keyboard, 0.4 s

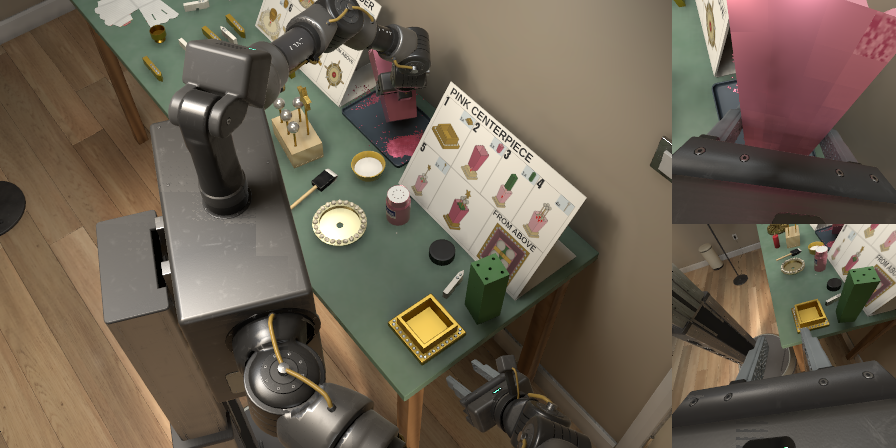R 152 1294 562, -44 57 70, 85 0 53, 45. L 72 1455 1421, -9 82 56, 99 0 16, 87. Base. Camera 1565, -5 82 57, 100 6 0

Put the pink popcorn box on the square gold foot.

L> d4 r3 s6 i8 e2 j1 x6
